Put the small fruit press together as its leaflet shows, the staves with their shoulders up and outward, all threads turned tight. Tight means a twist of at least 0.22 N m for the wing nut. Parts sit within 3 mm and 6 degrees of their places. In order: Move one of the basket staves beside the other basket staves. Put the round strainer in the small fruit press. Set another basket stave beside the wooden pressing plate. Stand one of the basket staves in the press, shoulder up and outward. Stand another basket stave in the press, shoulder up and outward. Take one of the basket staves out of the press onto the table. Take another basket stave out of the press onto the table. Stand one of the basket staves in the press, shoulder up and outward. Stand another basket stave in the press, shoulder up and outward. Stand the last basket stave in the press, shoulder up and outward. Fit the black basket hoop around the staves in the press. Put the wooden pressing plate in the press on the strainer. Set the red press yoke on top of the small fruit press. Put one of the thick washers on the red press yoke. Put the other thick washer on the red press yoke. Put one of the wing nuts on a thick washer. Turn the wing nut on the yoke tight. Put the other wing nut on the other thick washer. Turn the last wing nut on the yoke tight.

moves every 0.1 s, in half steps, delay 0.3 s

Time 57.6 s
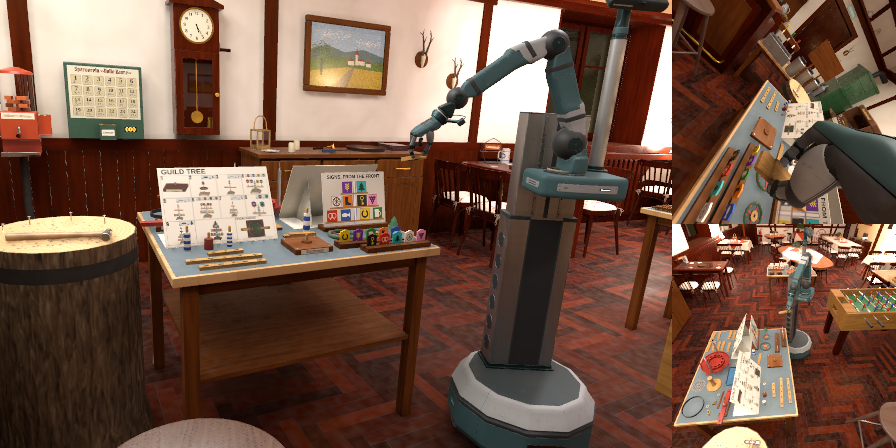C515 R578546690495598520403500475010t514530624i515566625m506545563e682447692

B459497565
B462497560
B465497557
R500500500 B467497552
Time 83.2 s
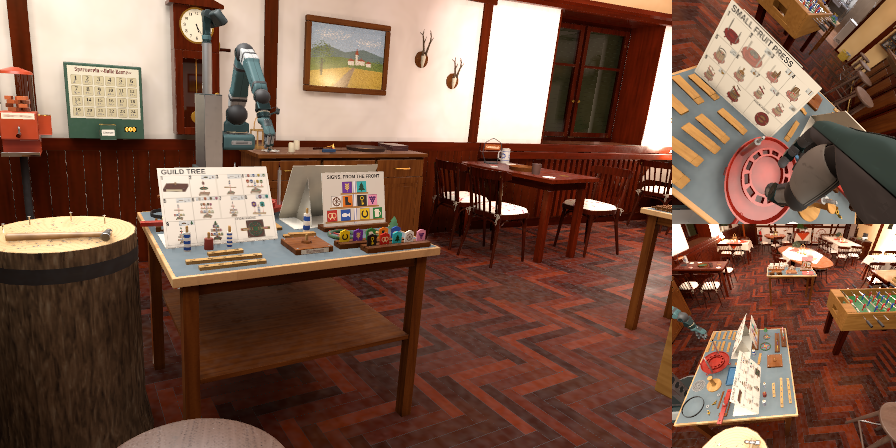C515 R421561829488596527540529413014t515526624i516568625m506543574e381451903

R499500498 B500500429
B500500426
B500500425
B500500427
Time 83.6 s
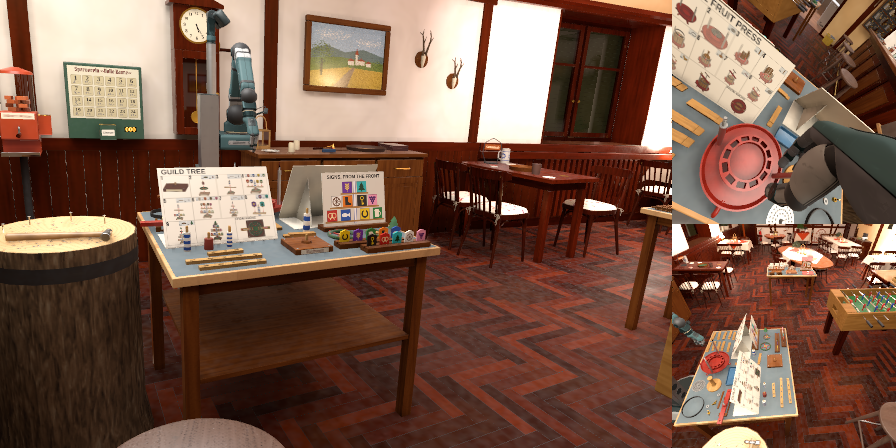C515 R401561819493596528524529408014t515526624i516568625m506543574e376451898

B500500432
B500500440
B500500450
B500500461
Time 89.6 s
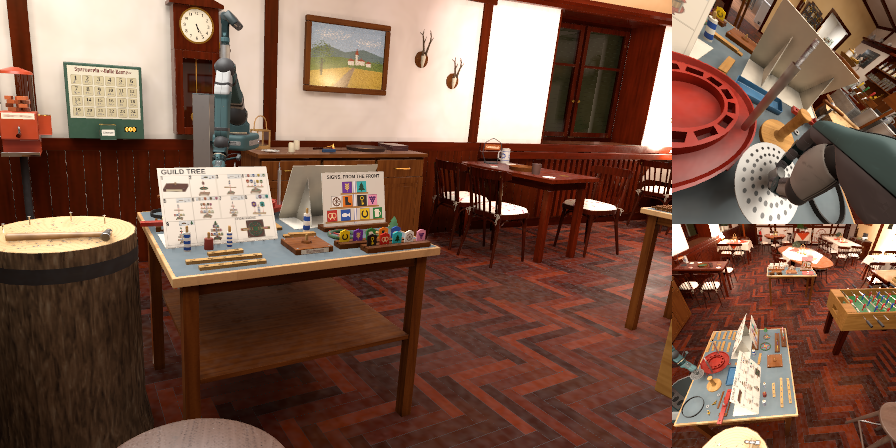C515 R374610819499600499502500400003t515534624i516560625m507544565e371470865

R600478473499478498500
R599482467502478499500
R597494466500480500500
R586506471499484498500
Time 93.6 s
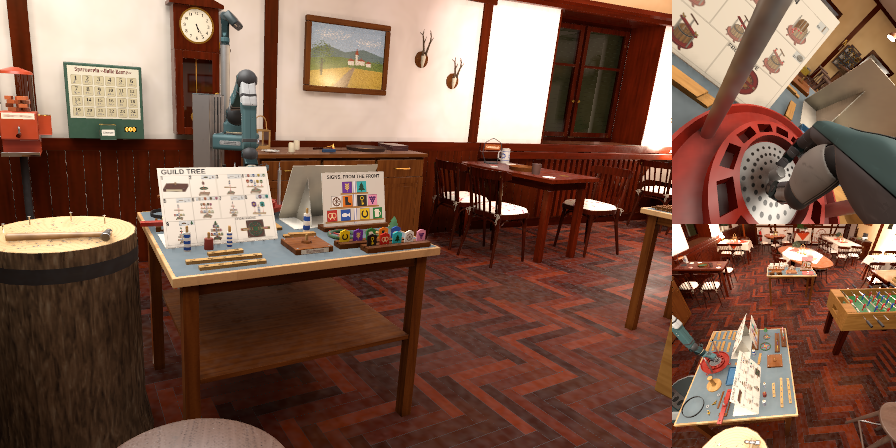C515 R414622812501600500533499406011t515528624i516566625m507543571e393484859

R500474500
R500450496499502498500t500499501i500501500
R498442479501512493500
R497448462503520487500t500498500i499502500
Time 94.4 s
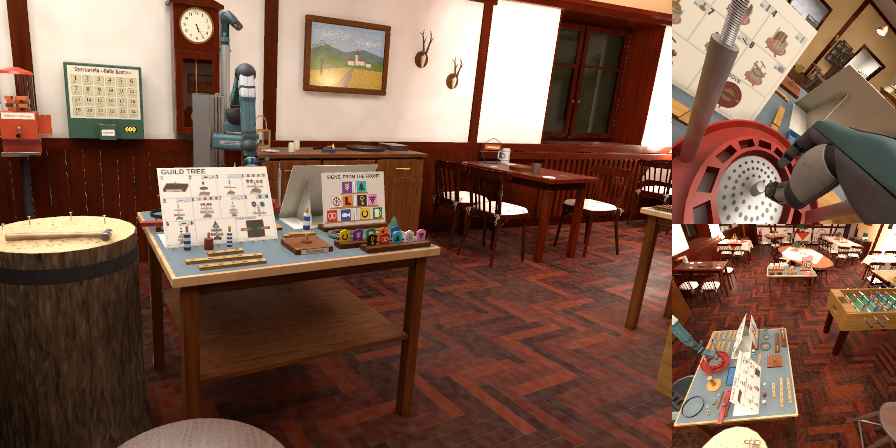C515 R414610806507600500523498403014t515527624i516567625m506543574e390476864

R487472442501532479500t500498500
R484470445502530481500t500498500i500502500
R480468450502530481500i500502500
R476464456501532479500t500498500i500502500
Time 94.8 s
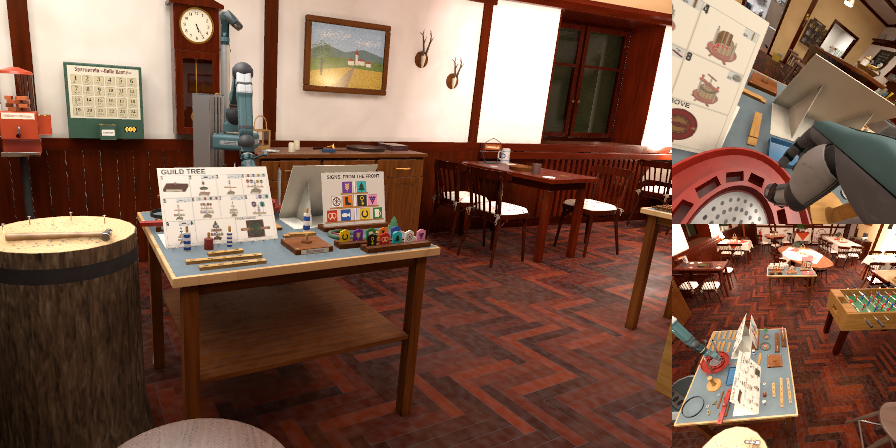C515 R414604793522597500499500400017t515524624i515569625m506543575e387476863

R471462463501532479500i500502500
R467460469502530481500t500498500i500502500
R464458477502530481500
R463458483502530481500t500498500
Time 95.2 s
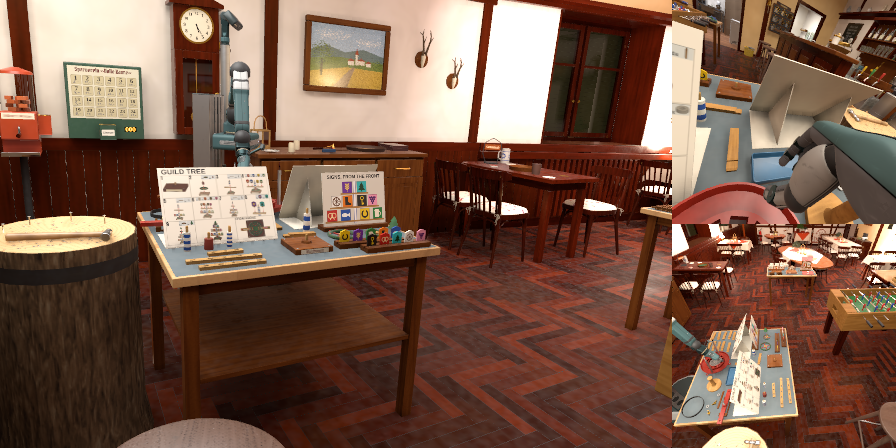C515 R410597783536593495476504403020t515522624i515571625m506543575e383475863

R469466491502524486500
R478476495500516491500i500501500
R488486499
R496496500499502498500
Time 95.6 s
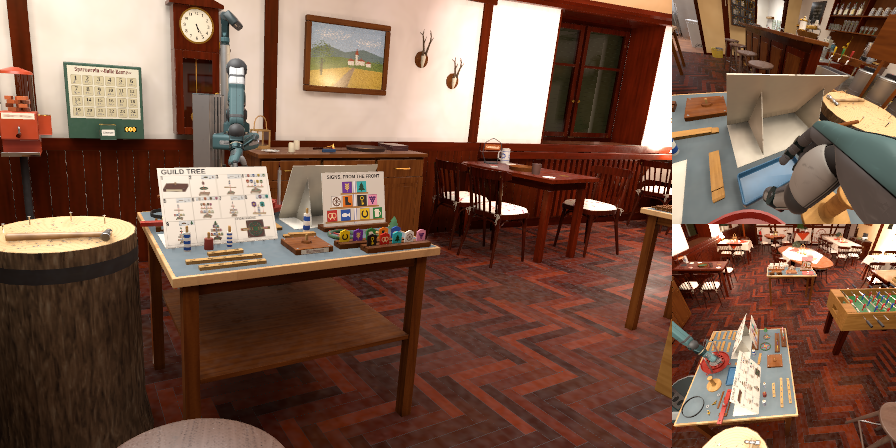C515 R403588778547587487456511411022t515521624i515573625m506543575e379471866

hold
hold
hold
B500500506
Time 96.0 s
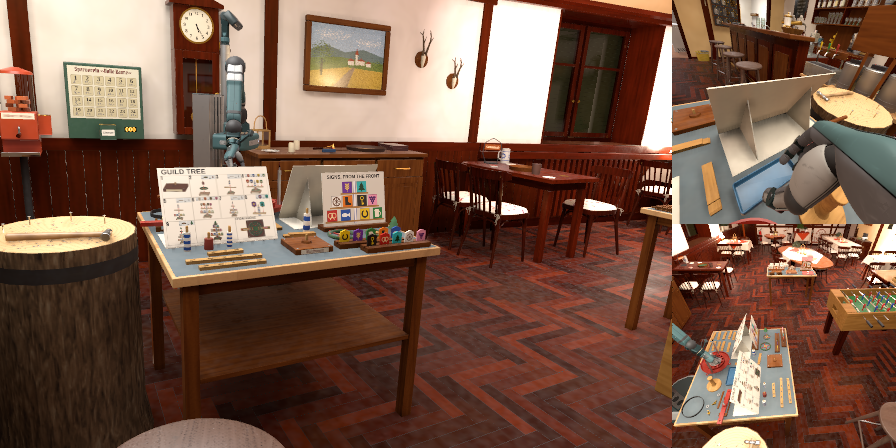C515 R401585777549586485452512413023t515520624i516574626m506543575e378470867

B500500519
R503500501 B500500534
B500500546
R503500501 B500500557
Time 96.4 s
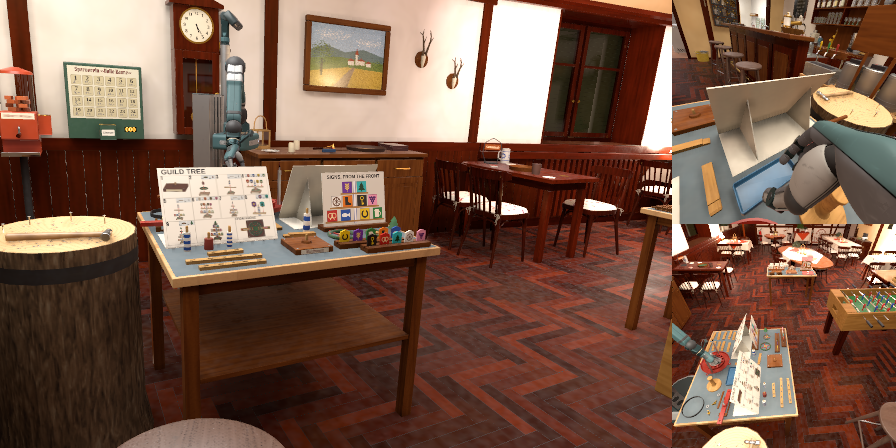C515 R403585778549586485453512412023t515520624i516574626m506543575e380470867

B500500566
B500500571
R501498502 B500500575
B500500576
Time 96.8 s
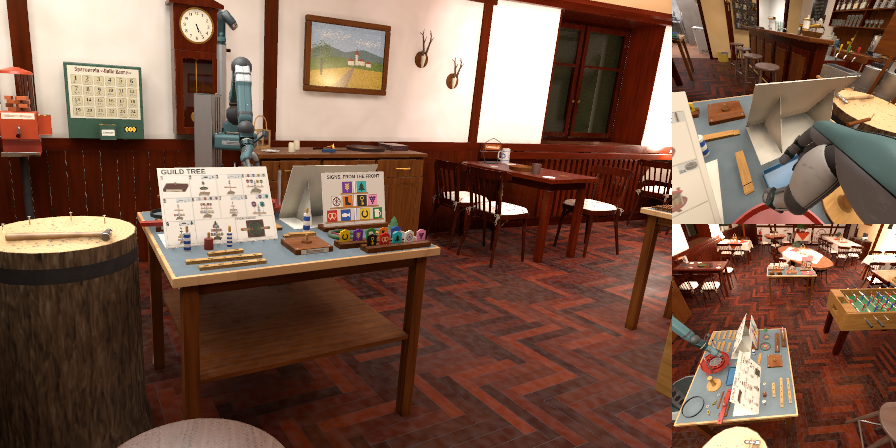C515 R426585787551586493467512406023t515520624i516574626m506543575e390470872

B500500574
B500500569
B500500561
R500500500 B500500552
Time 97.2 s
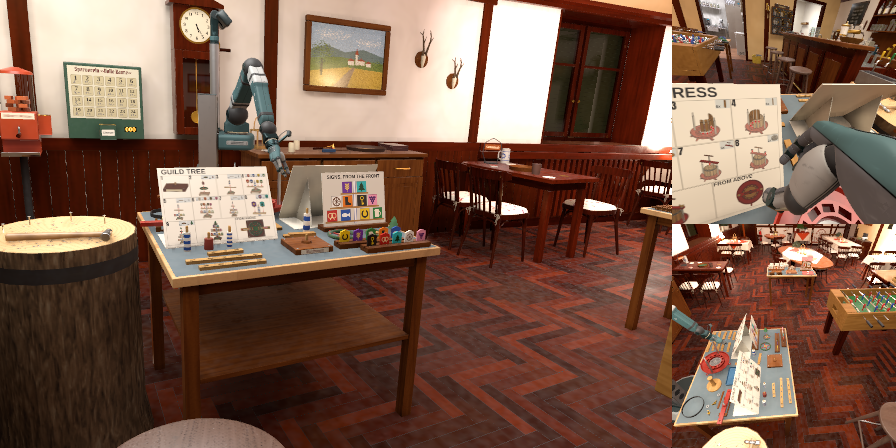C515 R456585807551586504488512401023t515520624i516574626m506543575e402470882

B500500540
R499500498 B500500527
B500500513
R499500498 B494500503
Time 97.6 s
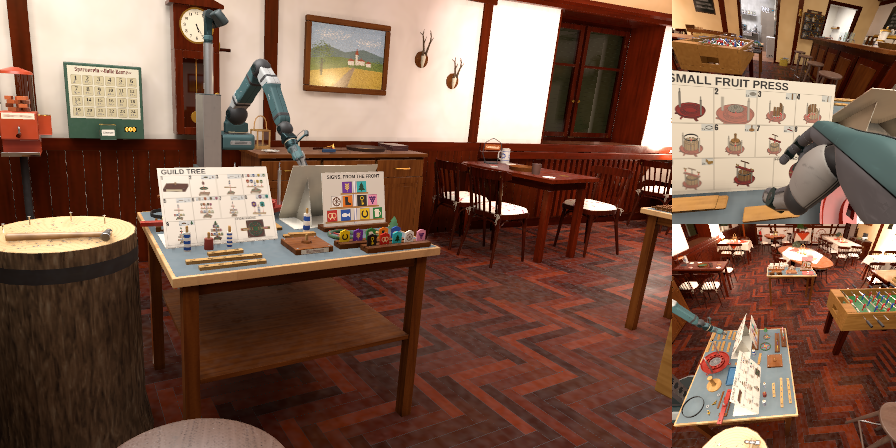C515 R475585826550586513506512401023t515520624i516574626m506543575e408470890

B480500500
B467500499
B463500499
B471500499
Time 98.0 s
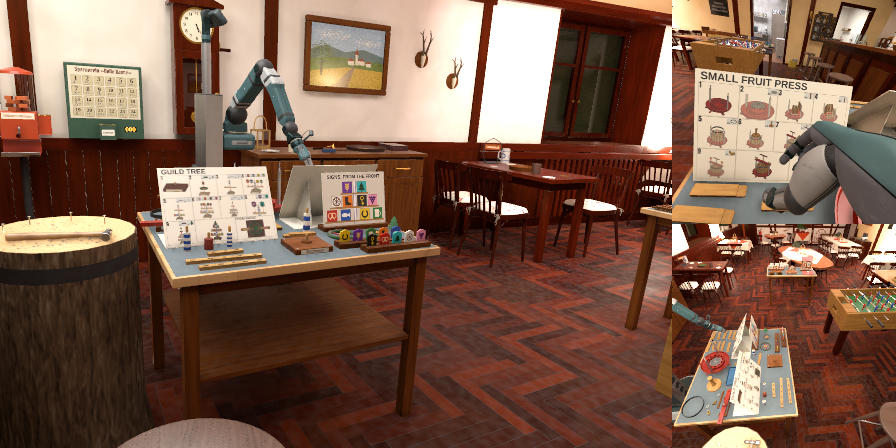C515 R478585830549586515509512401023t515520624i516574626m506543575e406470890

B486500499
B502500494
B513500484
B521499471
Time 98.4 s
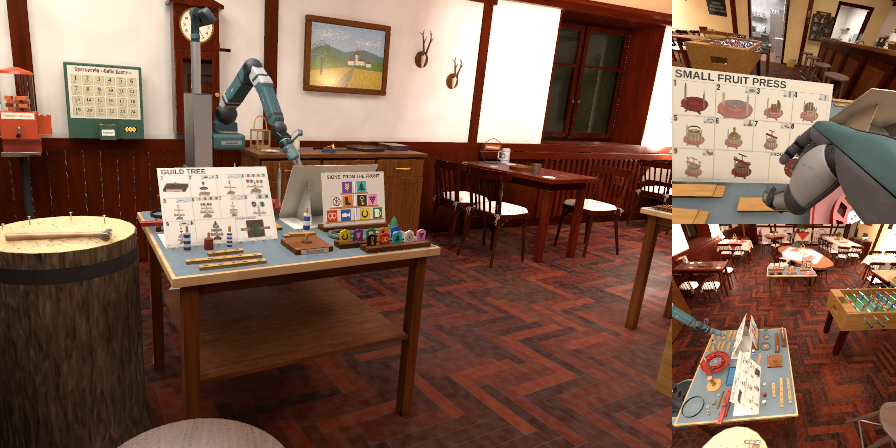C515 R465585823550586515509512401023t515520624i516574626m506543575e396470884

R499500498 B528499458
R499502498 B535498449
B542498440
R500500500 B547497433
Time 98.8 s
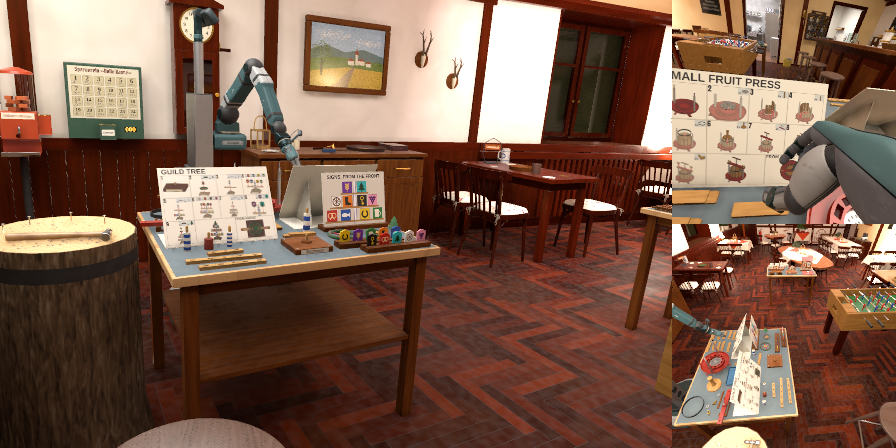C515 R464585818550586511503512401023t515520624i516574626m506543575e400470883

B550497428
B553496424
R499502498 B553496423
B553496424
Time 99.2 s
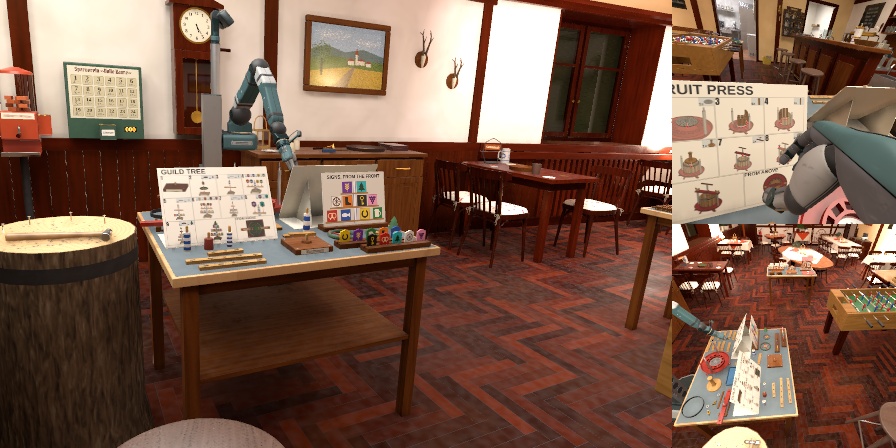C515 R459585804551586502484512402023t515520624i516574626m506543575e409470880

R499500498500500500500 B551496427
B547497432
B543497439
B538498446
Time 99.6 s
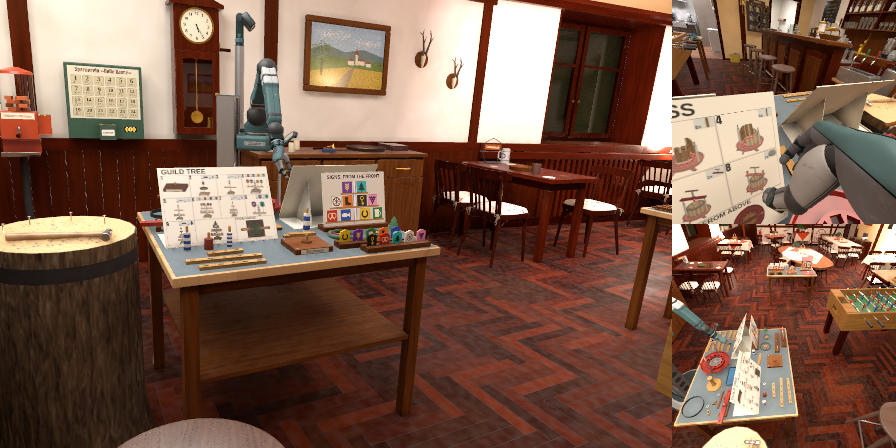C515 R450585788550586490462512408023t515520624i516574626m506543575e418470873

R500500500 B531498456
B523499467
B515499479
R499500503 B506499491
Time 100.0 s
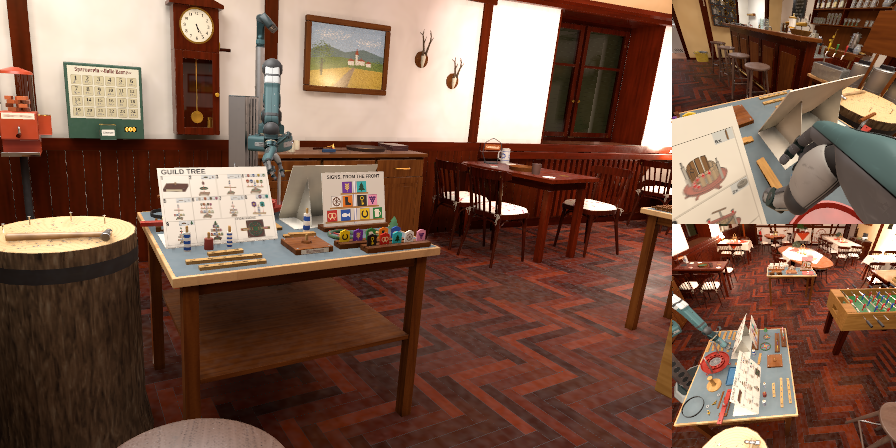C515 R441585777548586481446512417023t515520624i516574626m506543575e424470867

R501500502
hold
hold
hold
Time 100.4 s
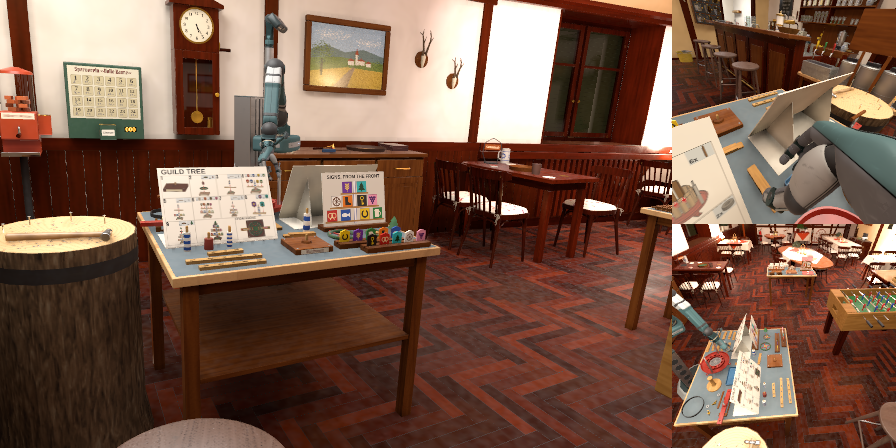C515 R438585774547586479442512419023t515520624i516574626m506543575e426470866

hold
hold
R501524493497500499500 B500500500
R503552483496500500500
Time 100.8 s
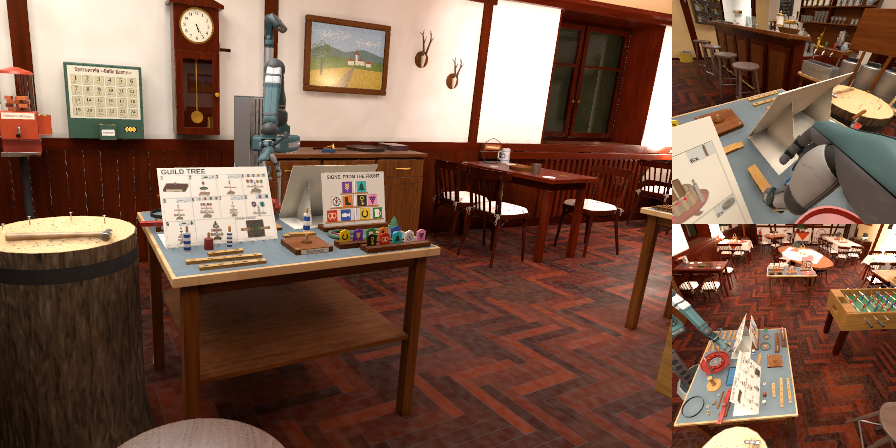C515 R438585774547586479442512419023t515520624i516574626m506543575e426470866

R506572475493498499500
R504582471491498500500
R504588471489500501500
R504588471488500499500
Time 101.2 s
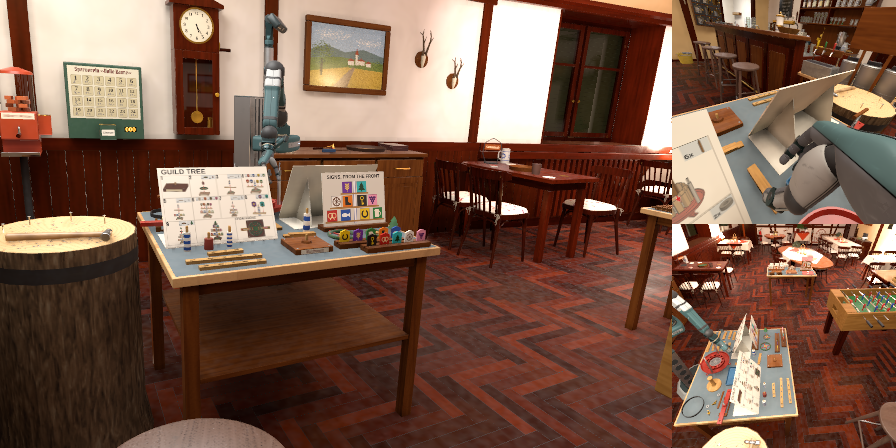C515 R438592772547585477442510419023t515520624i516574626m506543575e426477860

R504588471489500501500
R504582471491500500500
R503564479493500499500
R500544487494500501500
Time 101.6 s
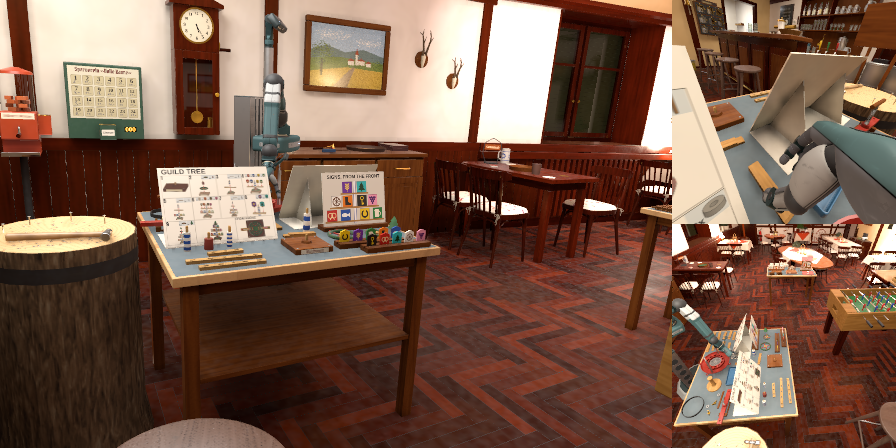C515 R440611765547583472443505418024t515520624i516574626m506543575e427495850

R498526492496500500500
R500514496
R499506498
R499504498498500501500
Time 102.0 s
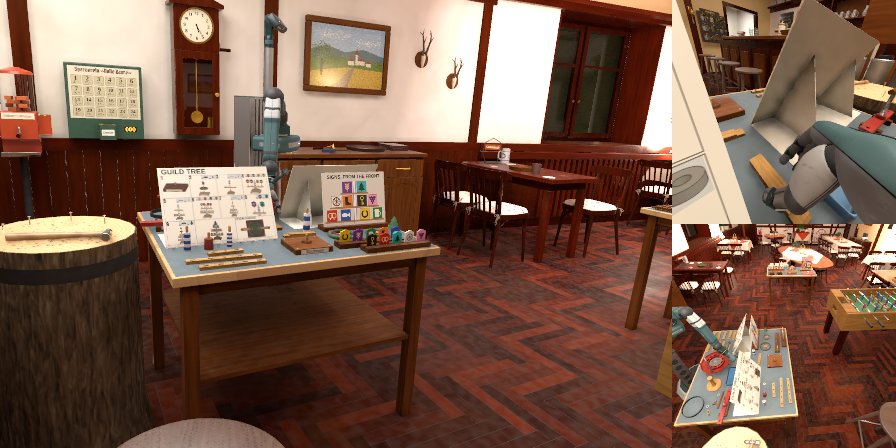C515 R440624761547582468443501418024t515520624i516574626m506543575e427506846

hold
hold
hold
hold
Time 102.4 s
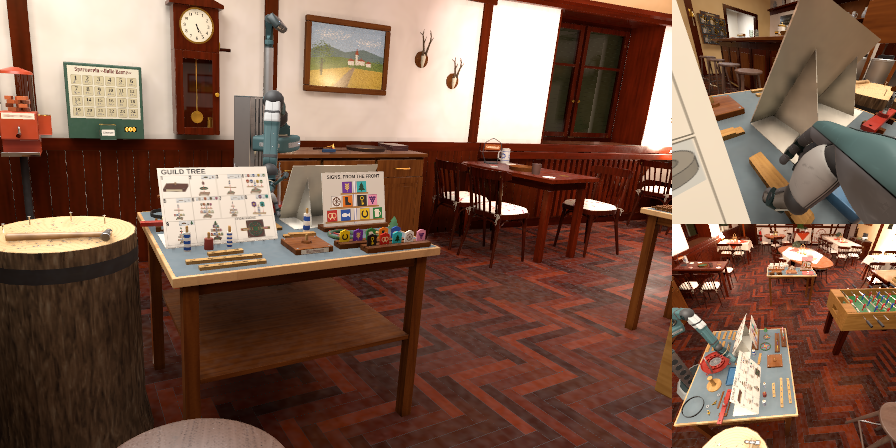C515 R440625760547582467443500418024t515520624i516574626m506543575e427507845

R497518499499502498500
R494536496
R494542496499502498500
R496536496499502498500
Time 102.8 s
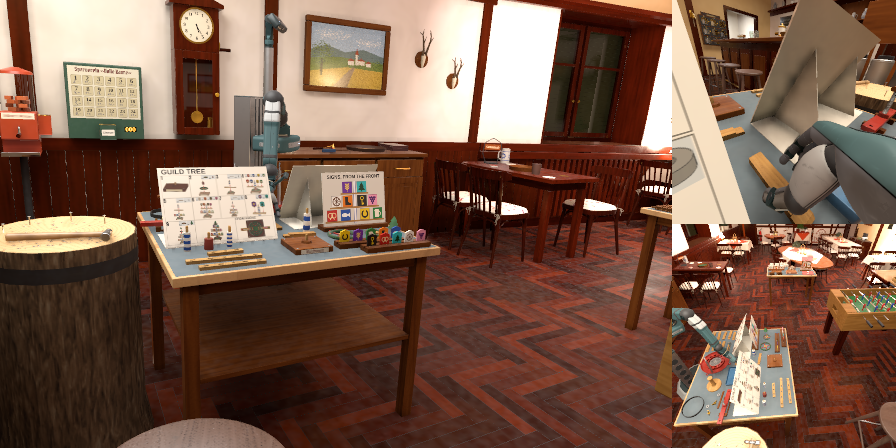C515 R440625760548582467443500418024t515520624i516574626m506543575e427508845

R497522499
hold
hold
R498502501t499505500i499495500
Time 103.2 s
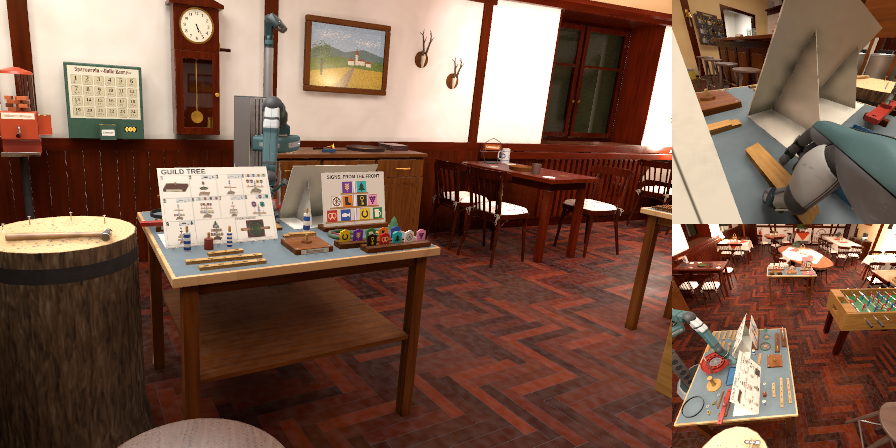C515 R439634759548581466442500419024t515520624i516574626m506543575e427515844

hold
hold
R500502500500500500500t500504500i500494500
Rt500504500i500493500
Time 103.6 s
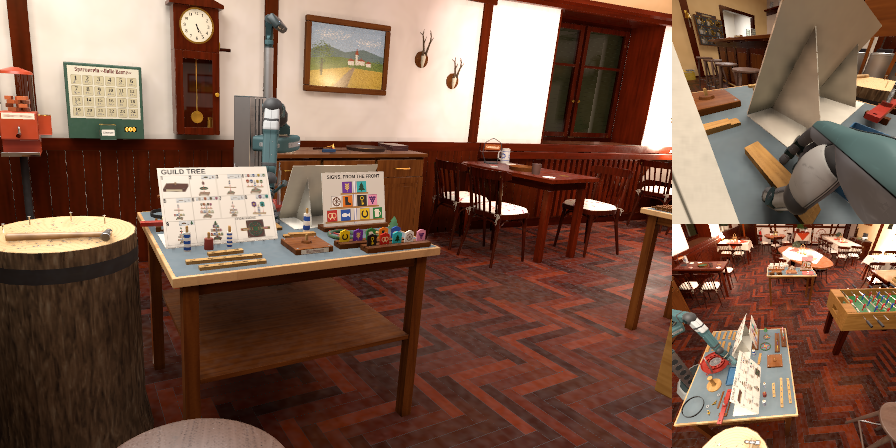C515 R439634759548581466442500419021t516521624i515573626m506543575e427515844

hold
Rt500503499i501494498
Rt500510497i501488496m500500497
Rt501517495i503482494
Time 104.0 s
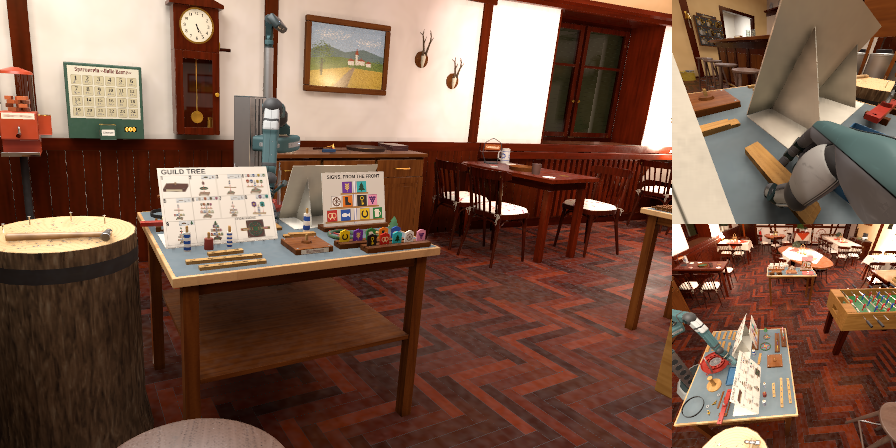C515 R439633759548580465441500419015t516526624i515569626m506543574e427515844

R501502502t501519495i503483495m500500497
R500496500t500515496i502487496m500500497
R500476500t500517495i501485495m500500497
R500450500t501514496i501486496m500500497
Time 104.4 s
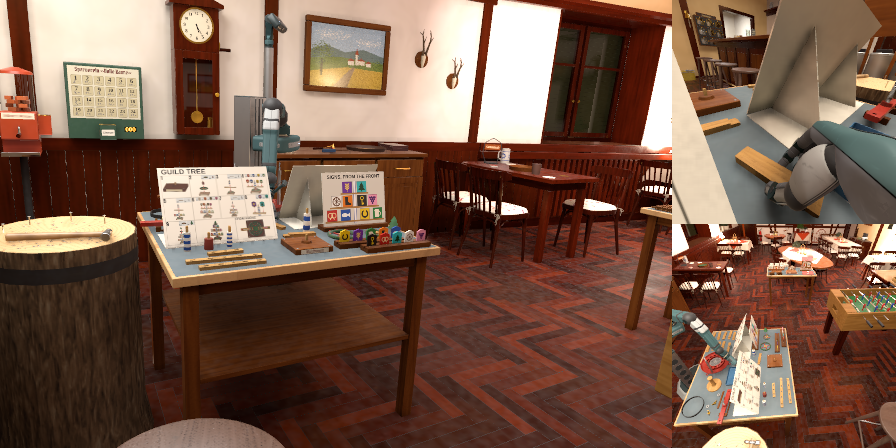C515 R439634759548581465442500419011t516528624i516564625m506543572e427516844

R500430500t502508498i501492498m500500497
R500418500t502506499i501494499m500500497
R500406500m500500497
R500396500m500500497
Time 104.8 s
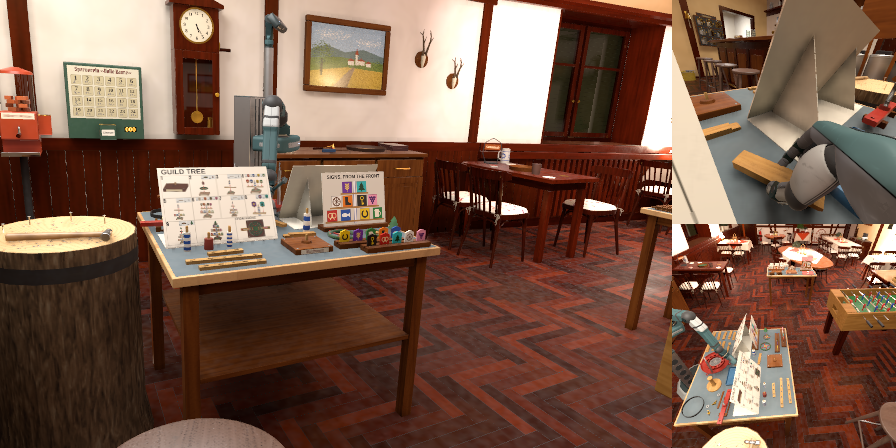C515 R439627759548581465442500419010t515529624i515564625m506543569e427507845

R502394504m500500497
R501392506t501508498i501492498m500501498
R502394517t501510497i501490497
R500400531t502512496i502488496m500501499
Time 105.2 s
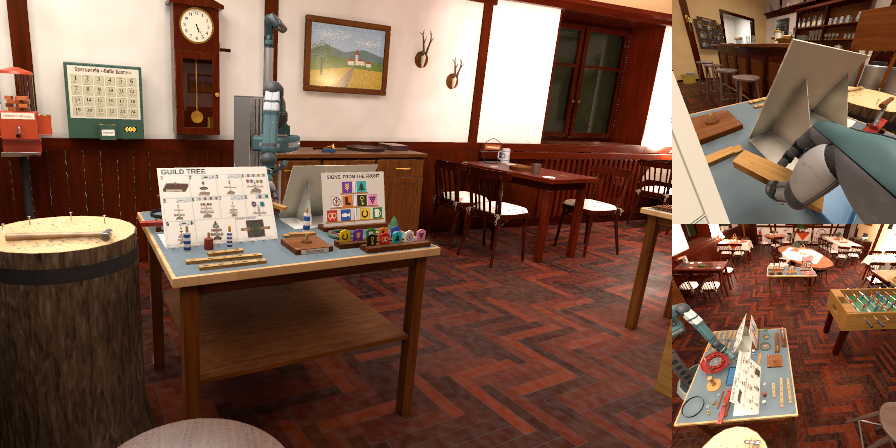C515 R439606759548581465441500419010t516529624i516564625m506543565e426490852

R498414555t502514496i502486495
R496428573t502515496i503485495
R497444589500500500500t501516495i502484495
R496454596t501517495i502483495
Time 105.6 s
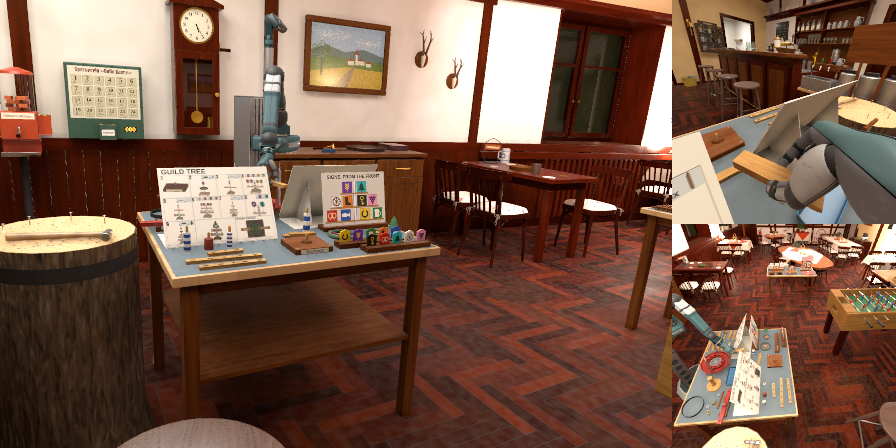C515 R438584765548581465441500419010t516529623i516564625m506544563e426472864

R494462601502502499500t501517495
R495466603
R494470601
R494472597
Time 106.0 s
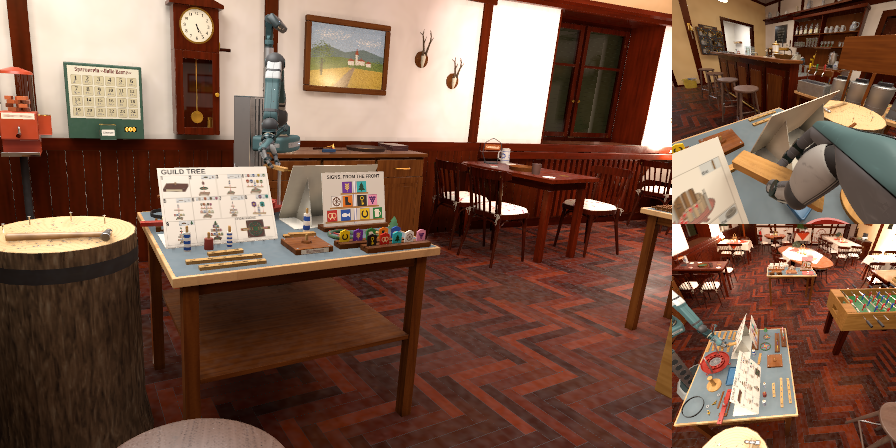C515 R437572784547580464441499419009t516530623i515563625m506545563e425458880

R497478580502500499500
R500484558
R500492531500500500500
Rt502513496i502486495
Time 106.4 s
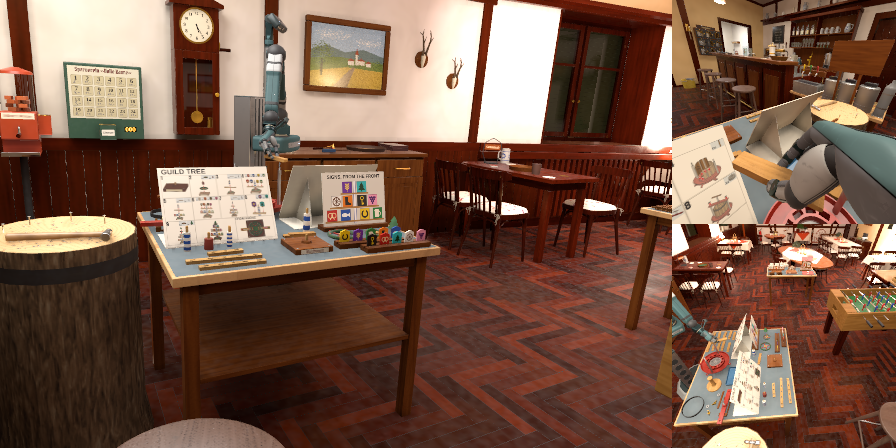C515 R434565805547581464440499420008t515531623i515563625m506544563e424449896

Rt502511497i502488496m500501500
Rt501505499i501493498
B500500501
B496500507
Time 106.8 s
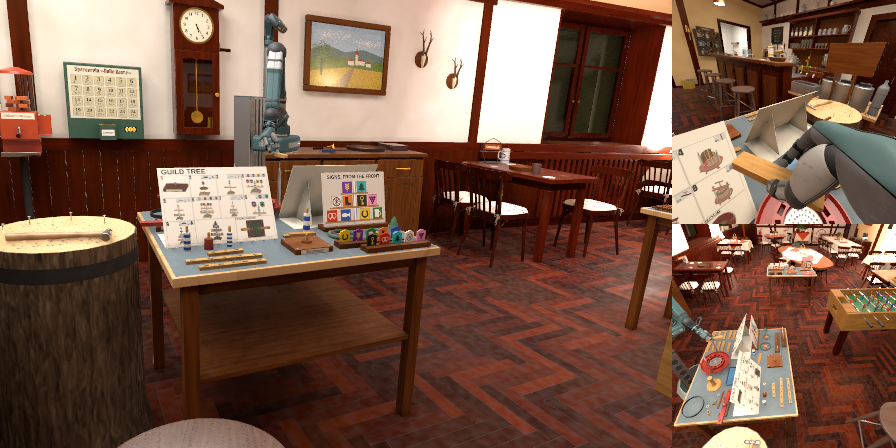C515 R434564811547580464440499420008t516531623i515563625m506544563e424448899

Rt501507498i501494498 B488500517
B479499530
R496498502 B471499541
Rt500507498i501492498 B463498550
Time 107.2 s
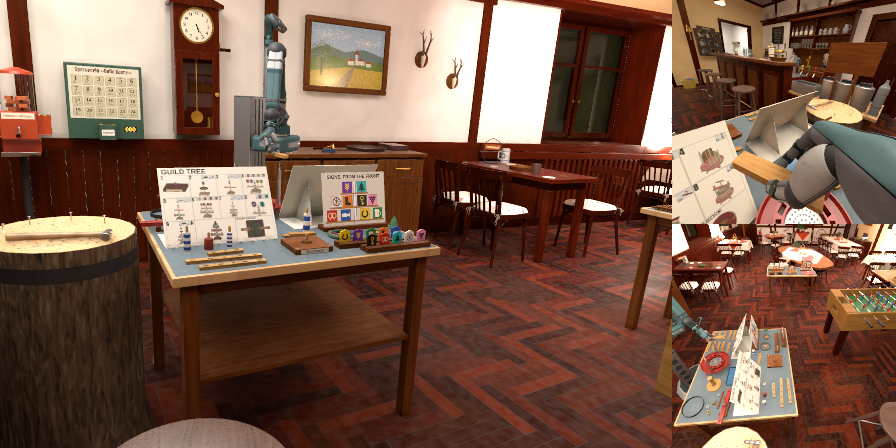C515 R435564811547581465441499419010t516529624i515563625m506545562e422448900

R502500499 B457498559
R500500500 B452497567
B449497572
B447496575
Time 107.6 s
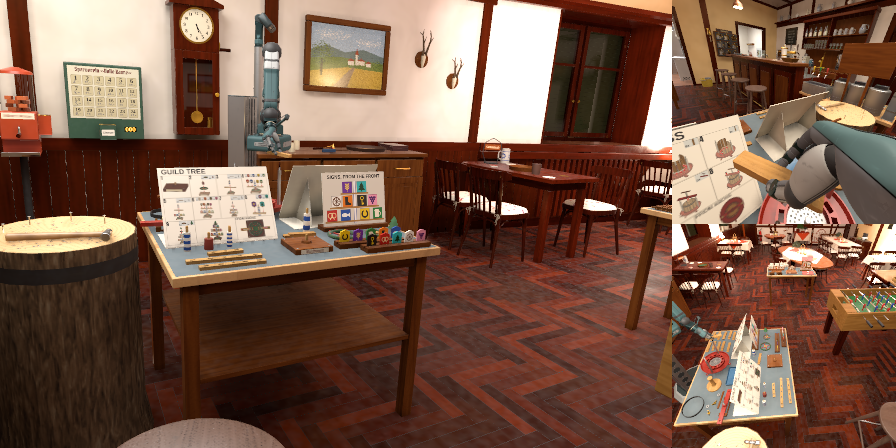C515 R438564818552581471452499412009t516530624i515564625m506545563e412448905

B446496577
R500500500 B447496575
B449497571
B454497566
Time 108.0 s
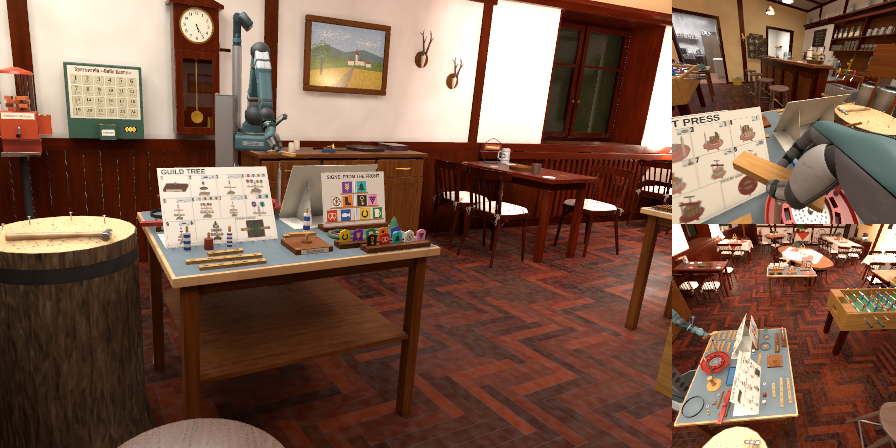C515 R440564830557580484473500404009t516530624i515563625m506545563e396448909

B459497560
B465498551
B472499538
R502500499 B480499527
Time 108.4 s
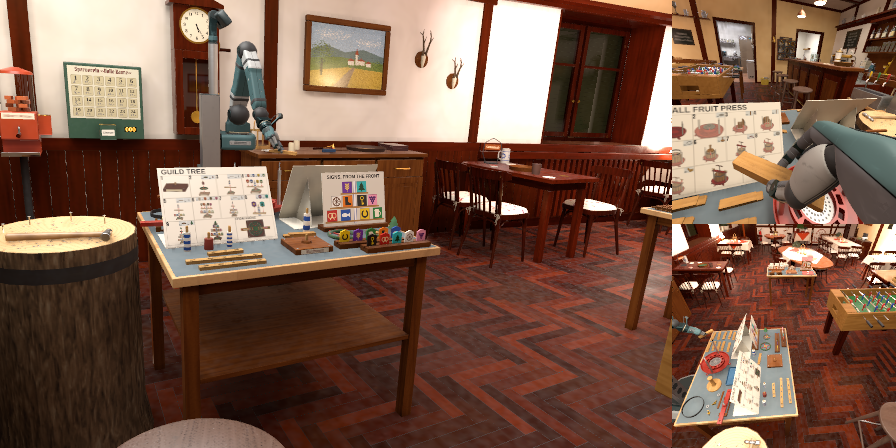C515 R439564842559580496494500400009t516530624i515563625m506545563e380448910

B489499516
R502500499 B495499506
B492499501
B482499501
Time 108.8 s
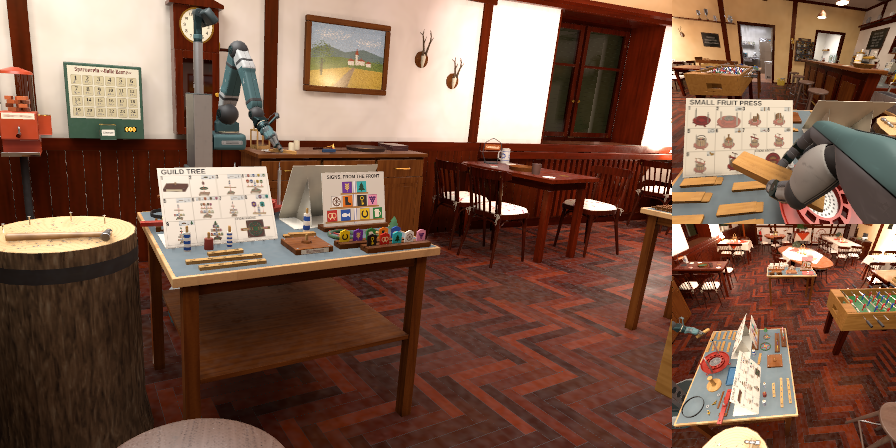C515 R437564847559580502504500400009t516530624i515563625m506545563e373448908

B471499499
B462500496
B454500495
B446500497
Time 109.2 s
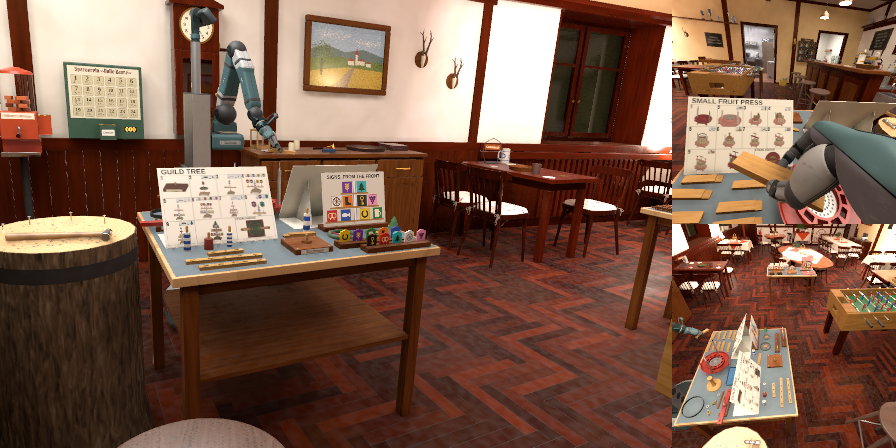C515 R434564846559581503505499400009t516530624i515563625m506545563e367448905

B440500497
B435500496
B433500496
B432500497
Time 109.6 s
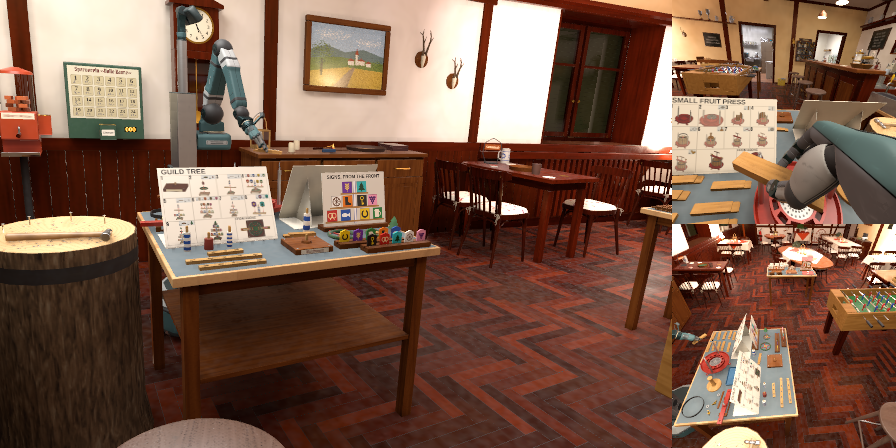C515 R415564836559581503505499400009t516530624i515563625m506545563e347448895

B432501497
B434501497
B438501498
B443501500
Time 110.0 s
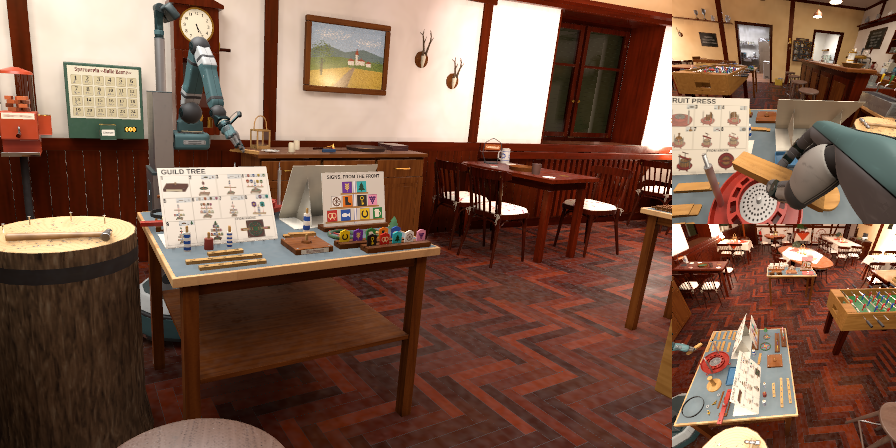C515 R388564823559580502505500400009t516530624i515563625m506545563e320448882

B450501500
B458500501
B467500501
B477500500
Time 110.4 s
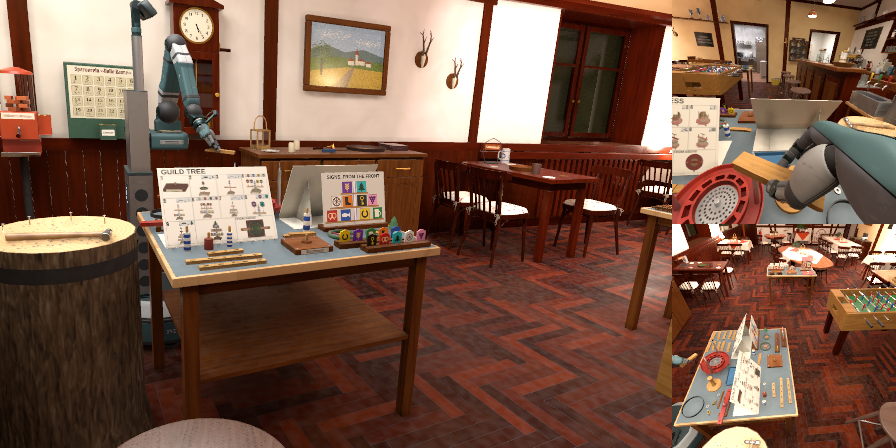C515 R364564810559580502504500400009t516530624i515563625m506545563e298448871

B487500499
hold
hold
hold
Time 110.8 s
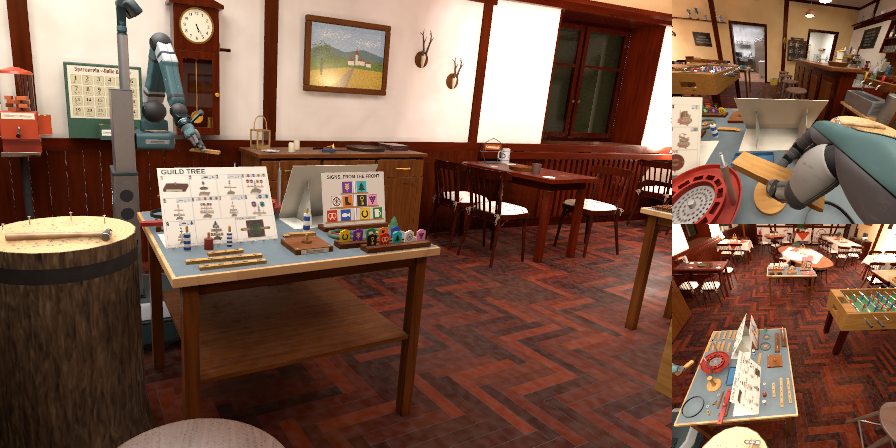C515 R353564804559580502504500400009t516530624i515563625m506545563e288448866

hold
hold
R501534502 B500500500
R504570503
